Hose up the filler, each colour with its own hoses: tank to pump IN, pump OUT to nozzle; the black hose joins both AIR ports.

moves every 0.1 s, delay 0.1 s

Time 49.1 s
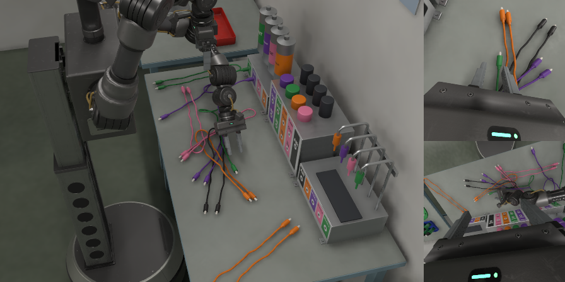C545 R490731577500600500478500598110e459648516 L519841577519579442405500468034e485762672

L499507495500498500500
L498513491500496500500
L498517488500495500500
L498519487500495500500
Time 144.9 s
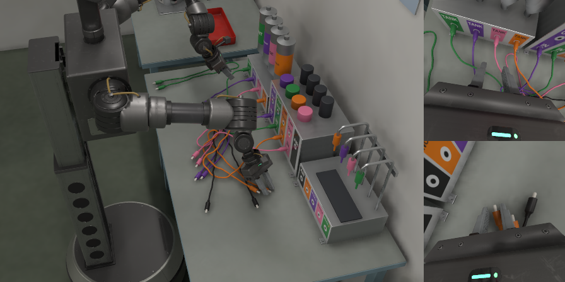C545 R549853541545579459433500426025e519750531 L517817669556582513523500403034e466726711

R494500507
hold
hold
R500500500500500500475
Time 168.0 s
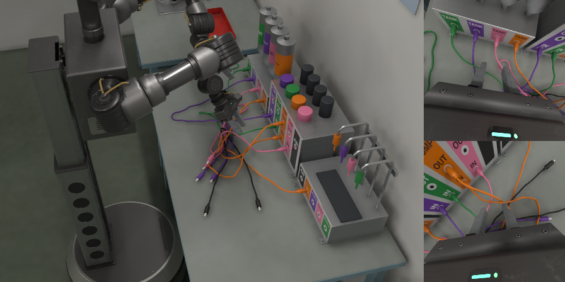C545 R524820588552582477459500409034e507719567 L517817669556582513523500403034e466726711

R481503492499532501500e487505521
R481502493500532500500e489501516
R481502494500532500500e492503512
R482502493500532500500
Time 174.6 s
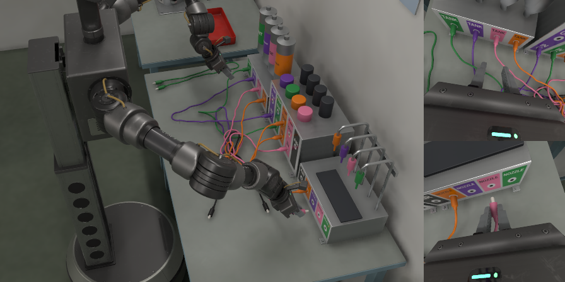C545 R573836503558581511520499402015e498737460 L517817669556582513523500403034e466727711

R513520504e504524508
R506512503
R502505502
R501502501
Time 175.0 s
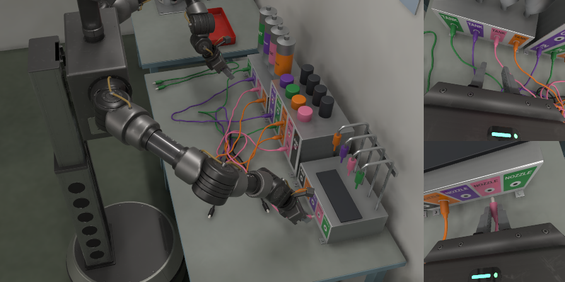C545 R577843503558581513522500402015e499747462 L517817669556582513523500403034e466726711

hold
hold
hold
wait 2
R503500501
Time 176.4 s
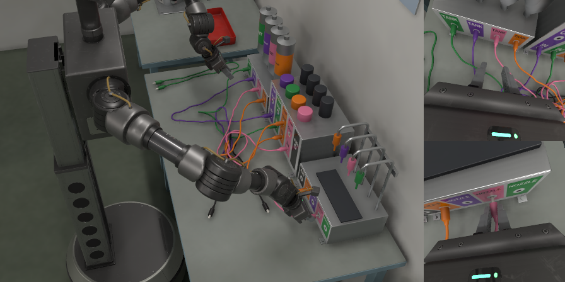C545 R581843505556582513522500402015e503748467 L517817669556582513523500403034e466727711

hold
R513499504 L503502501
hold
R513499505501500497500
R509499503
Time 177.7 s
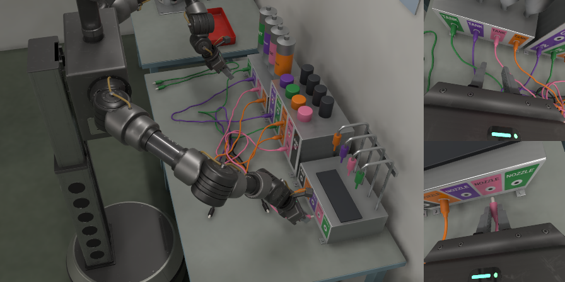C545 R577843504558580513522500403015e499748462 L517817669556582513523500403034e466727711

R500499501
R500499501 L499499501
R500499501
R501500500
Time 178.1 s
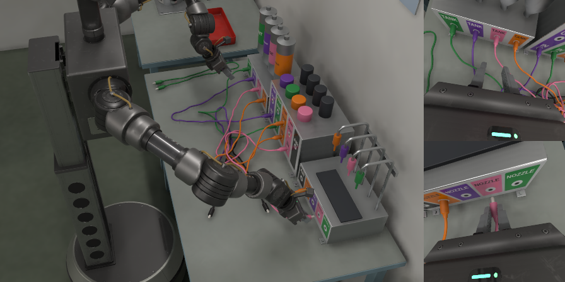C545 R577843504558580513522500403015e499748463 L517817669556582513523500403034e466727711

R504501501
R507501503
R509501503
R509500502
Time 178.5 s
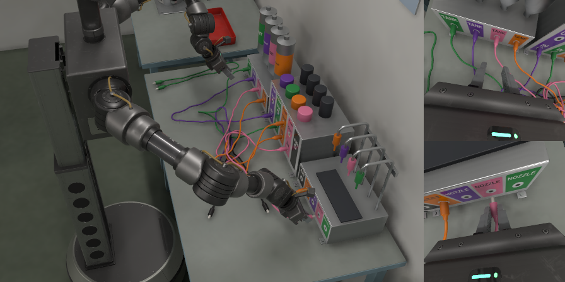C545 R579844505558580513522500403015e501749464 L517817669556582513523500403034e466727711

R509500502
R508500502
R510499503
R513499504
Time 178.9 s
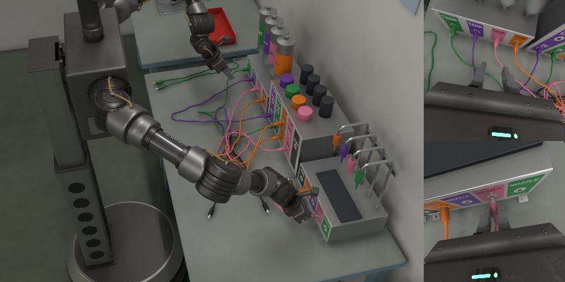C545 R581844505557581513522500403015e502749467 L517817669556582513523500403034e466727711

R514499504
hold
R514499504 L502502501
L502502501
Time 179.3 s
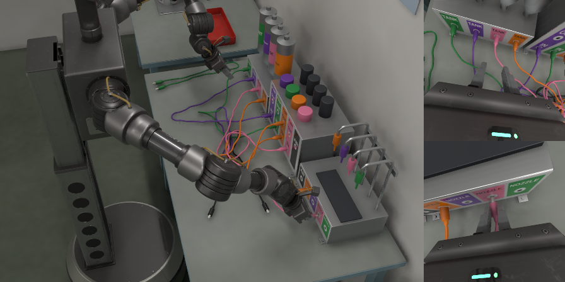C545 R581844505556582513522500403015e503749467 L517817668556582513523500403034e466727711

hold
R510499503
R503500501
R494500499
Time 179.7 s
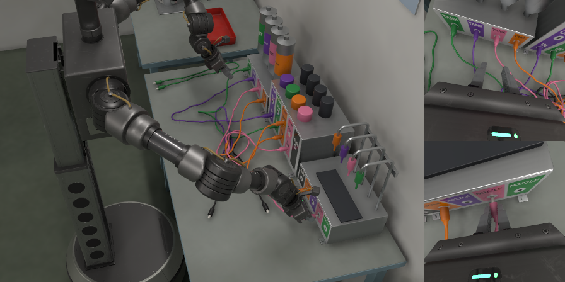C545 R581844505556582512522500402015e502749466 L517817669556582513523500403034e466727712

R485500496e491497487 L502501500
R483500495
R492499496 L499499498
R500500498 L500499498
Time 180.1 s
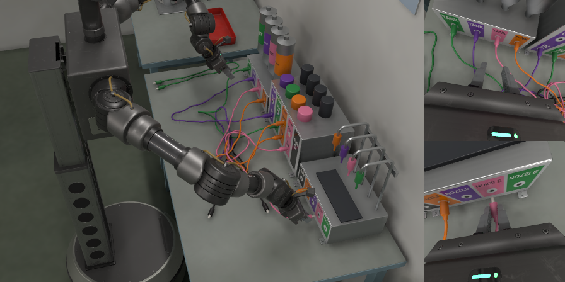C545 R578844505558580513522500403015e500748463 L517817669556582513523500403034e466727712

hold
hold
R500500501
hold
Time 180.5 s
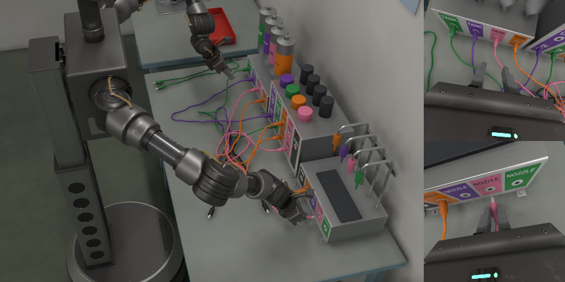C545 R577844504558580513522500403015e500748463 L518817669556582513523500403034e466727711

R500499501 L498500501
L499500501
R504499501
R508497502
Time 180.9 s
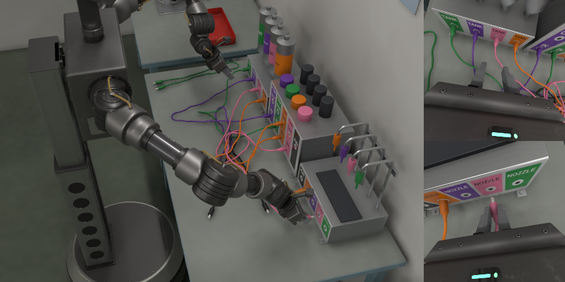C545 R577844504558580513522500403015e500748463 L517817669556582513523500403034e466727711

R510497503
R508498502
R505500501
R502500500
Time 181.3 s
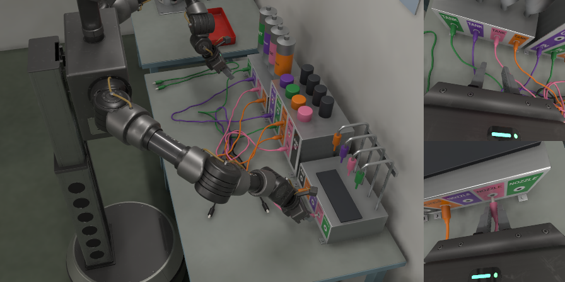C545 R581843505558580513522500402015e501748465 L517817669556582513523500403034e466727711

hold
hold
hold
R502500500
R503500501
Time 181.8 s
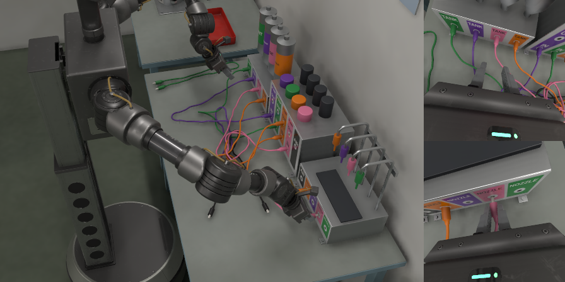C545 R581843505558580513522500402015e502748466 L517817669556582513523500403034e466727711

R504500501
hold
hold
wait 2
R504500501
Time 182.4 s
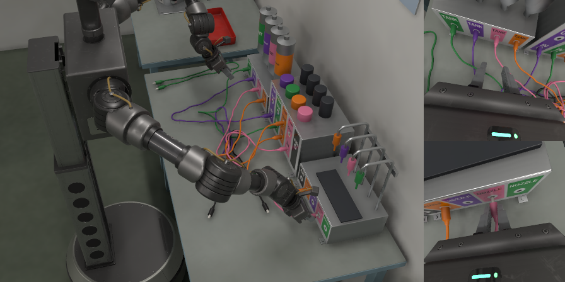C545 R581843505557581513522500403015e502748466 L517817669556582513523500403034e466727711

hold
R504499502
hold
R505499501
R505499500
R504499500
R504500500
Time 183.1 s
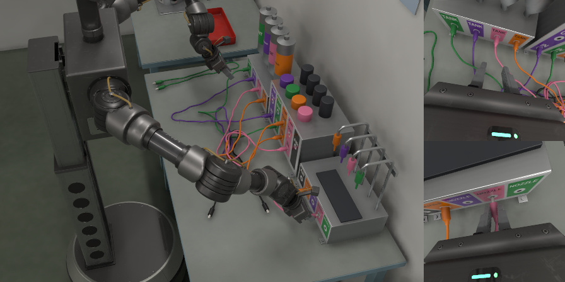C545 R581843505557581513523500403015e502748466 L517817669556582513523500403034e466727711

R505501500
hold
R504501501
hold
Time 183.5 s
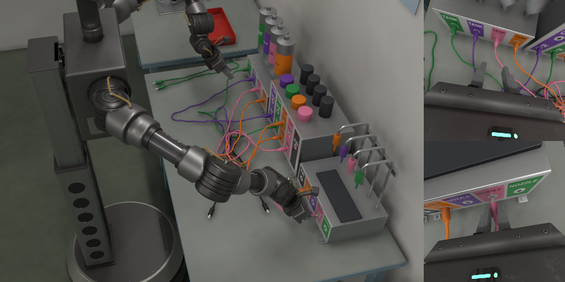C545 R581843505557581513523500403015e502749466 L517817669556582513523500403034e466727711

R504502502
hold
R504500503
R503498503
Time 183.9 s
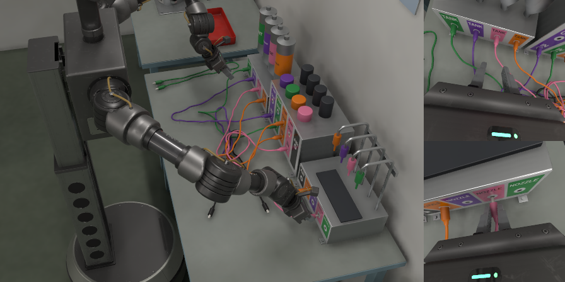C545 R581844505558581513522500402015e502749466 L517817669556582513523500403034e466727711

R504497503
R504497503
R504496504
R504495503
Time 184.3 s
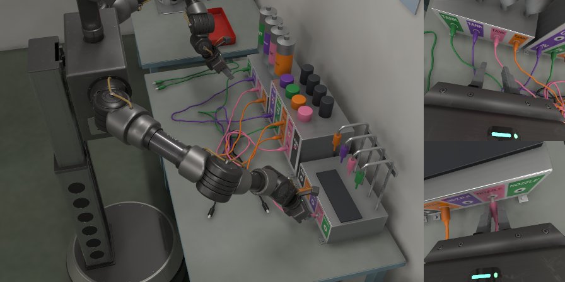C545 R581843505557581513522500402015e502748466 L517817669556582513523500403034e466727711

R504495502
R504496500
R505497500
R505499499
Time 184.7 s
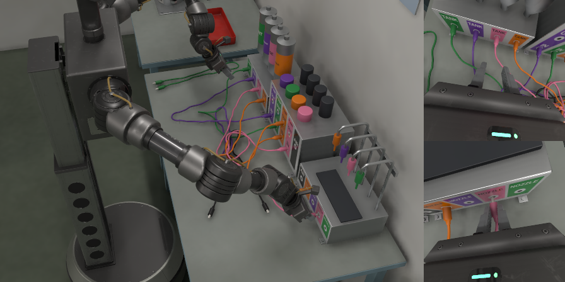C545 R581843506557581513523500403015e502748466 L517817669556582513523500403034e466727711

R505500498
R505500497
R505502497
R502501501
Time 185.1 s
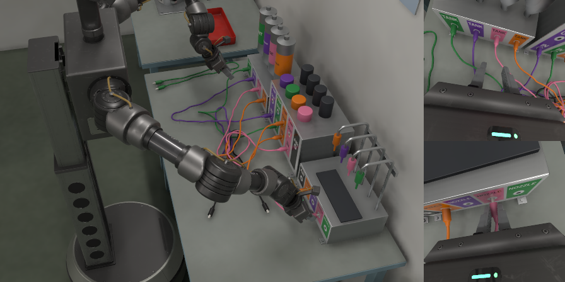C545 R582843505558581513523500403015e502748466 L517817669556582513523500403034e466727712

R502500501
R503500501
R504500502
R505500502
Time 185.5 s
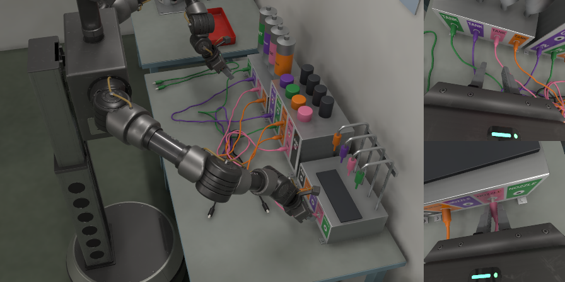C545 R582843505558581513522500403015e502748466 L517817669556582513523500403034e466727712

hold
R505500501
R506500502500500500500
hold
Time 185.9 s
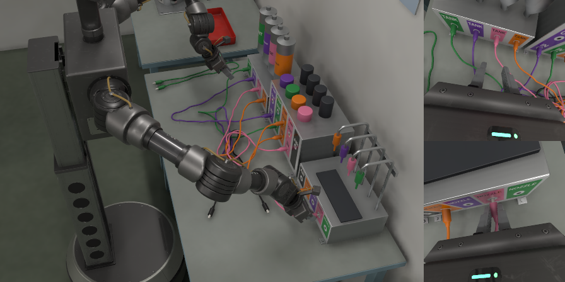C545 R582843505557581513522500403015e502748466 L517817669556582513523500403034e466727711

R506500502
R506500502500499500500
R506500502
R506500502
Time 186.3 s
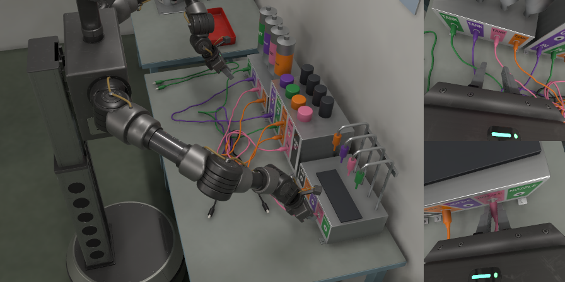C545 R583842505556582513523500403015e503748467 L517817669556582513523500403034e466727711

R506501502500500500500
R506500503
R506500503500500500500
hold
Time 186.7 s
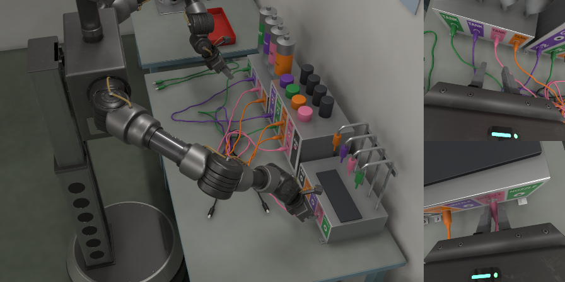C545 R583842505555583512522500402015e503748468 L517817669556582513523500403034e466727711

R501501500500500500500
hold
hold
hold
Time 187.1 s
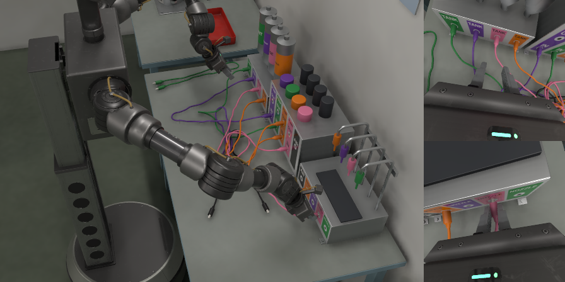C545 R583842505555583512522500402015e503748468 L517817669556582513523500403034e466727712

hold
R507501503500499499500
R513501505500499498500
R517501507501500497500
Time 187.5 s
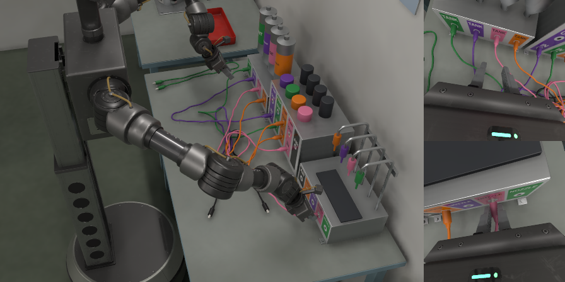C545 R583842505555583512522499403015e503748468 L517817669556582513523500403034e466727711

R520501507
R520501507501500496500
hold
R512501505501500497500
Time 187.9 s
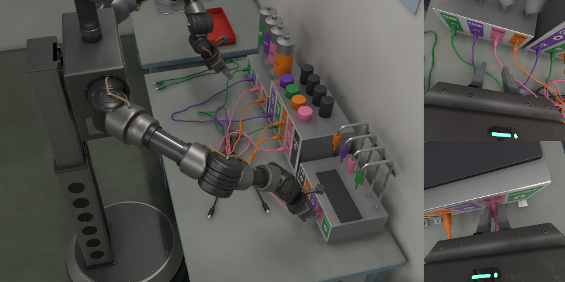C545 R584842506556582512522499402015e504749470 L516817668556582513522500403034e466727711

R508501503501500499500 L503502501
R504501501501499500500
R501501500501499501500
R500501500500500501500 L502501500
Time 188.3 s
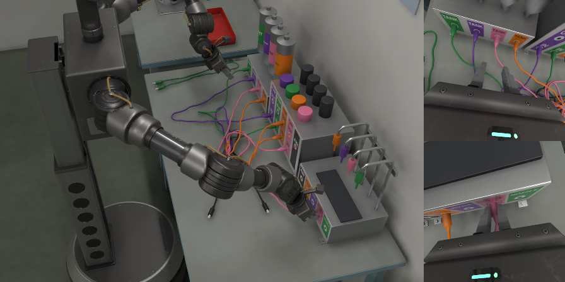C545 R584842506556582512522499403015e504748469 L517817669556582513523500403034e466727712

hold
R500501500 L501500499
hold
R500501499
R500501499500500501515
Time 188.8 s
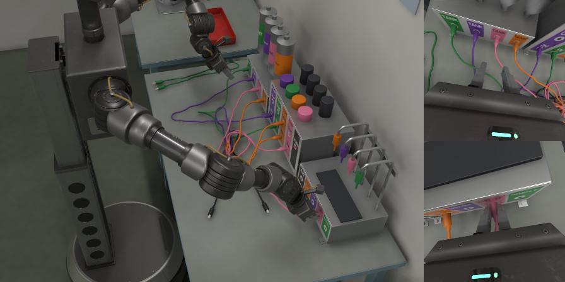C545 R584842506556582512522499402015e504748469 L517817669556582513523500403034e466727711

hold
hold
hold
R500500501
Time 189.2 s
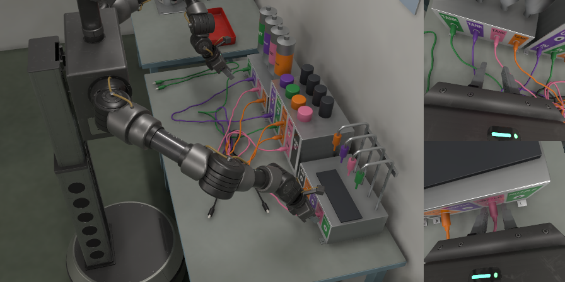C545 R584843505555583512522499402030e504748468 L518817669556582513523500403034e466727711

R500499502 L499500501
R498495502
R493489500501500500500
R486481502501505500500
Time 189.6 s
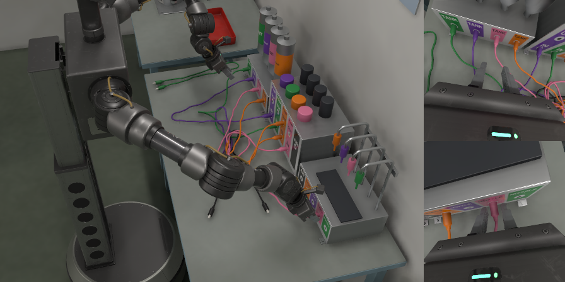C545 R584842506555583512522500402030e504748468 L517817669556582513523500403034e466727711

R477474508501513500500
R471472518500522500504
R470475525499528501500e515485521
R473480530499531501500e526488538
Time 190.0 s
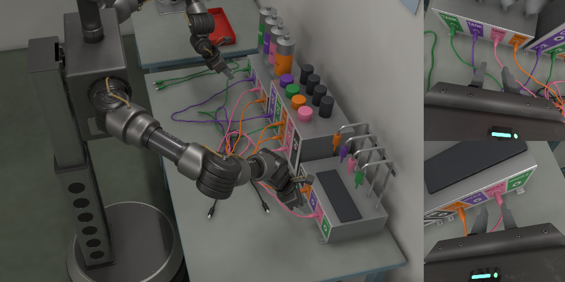C545 R573831511556583498496501400034e504741467 L517817669556582513523500403034e466727712

R475483531499532500500e530492552
R475486531499533500500e532493563
R474488530499533500500e530486573 Le500500500
R473490530499534500500e526479581 Le500501500
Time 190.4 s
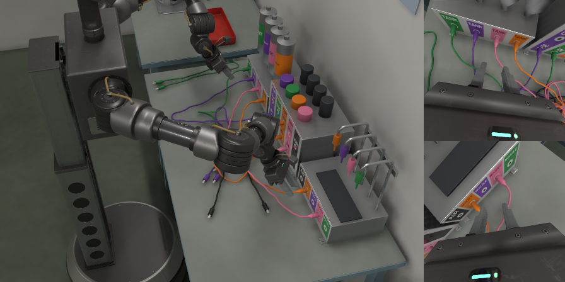C545 R563825523550583475454501411034e515737490 L517817669556582513523500403034e466727712

R473491529499534500500e519477583
R473493529498533500500e510476580
R472495529499533500500e504481577
R472497529499534501500e498485571
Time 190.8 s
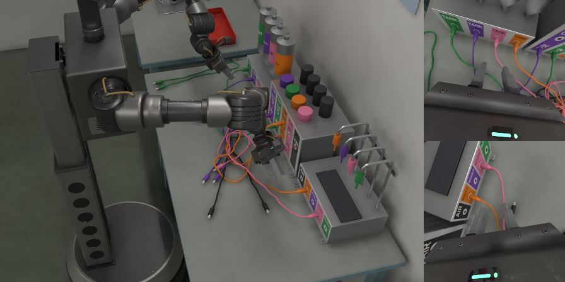C545 R553823533537583457424500435034e520730513 L517817669556582513523500403034e466727712

R473497530499534501500e494489564
R472500530499533501500e492497556
R472500530499533500500e491502548
R473501530500533500500e490504543
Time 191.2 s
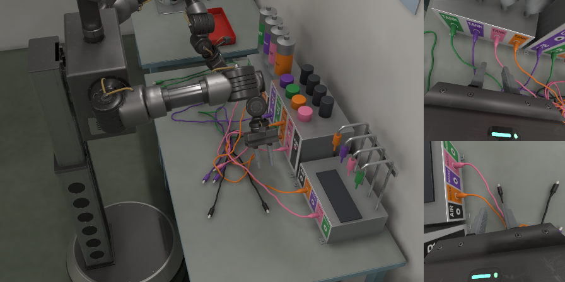C545 R543822545513582445403499476034e518726538 L517817669556582513523500403034e466727712

R473502529500532500500e489505539
R473503529500532501500e489506534
R473504529500532501500e489505530
R473505530500532500500e489505527
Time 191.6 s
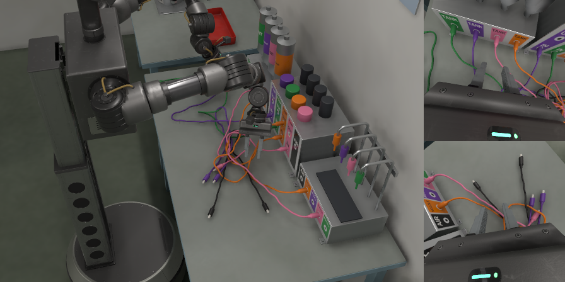C545 R530823558484582445404499527034e513729557 L517817669556582513523500403034e466727712

R473506530500532500500e491507520
R473507529500532501500e495507512
R473509529500532501500e499511504
R475510526500529500500e503512495
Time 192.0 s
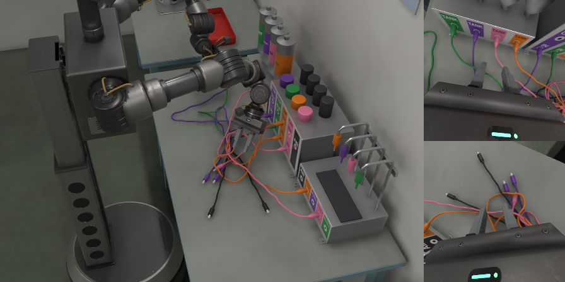C545 R520826570462582457424499565034e511732563 L517817669556582513523500403034e466727712

R478514523500525500500e505514492
R485515516500519500500e505512493
R491516509500511500500
R497511504
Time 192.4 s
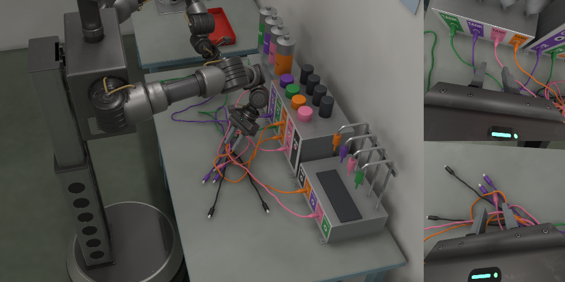C545 R513831577452582468444500583034e512736561 L517817669556582513523500403034e466727712

R499506501
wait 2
R500500500
hold
R499502499501500500489
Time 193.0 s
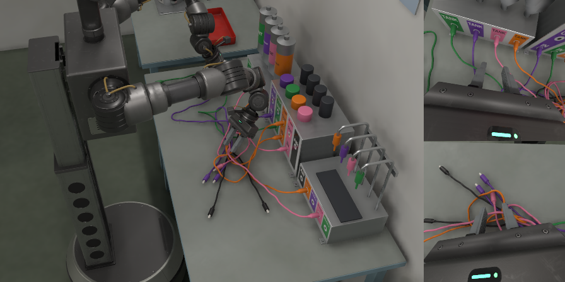C545 R513833578452582469445500584034e512738561 L517817669556582513523500403034e466727712

R497505497501500499500
R494510494502500497500
R491516492503500495500
R489520491504500494500
